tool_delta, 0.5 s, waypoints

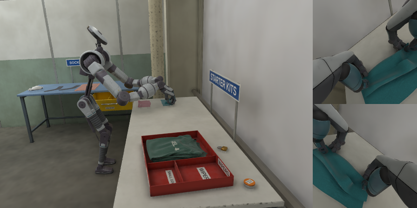R 122 721 2351, 0 100 0, 98 0 19, 1, tips 24 53 147, 29 73 152, 6 77 152. L 125 718 2541, 1 100 0, -99 1 12, 11, tips 21 -43 153, 30 -74 154, 6 -75 155. Base. Camera 1539, -1 29 96, 100 4 0

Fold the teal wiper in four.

R499494500500500500499t500511496i500487497m500493499 L500504504500500500489t500493501i500508500m500505500
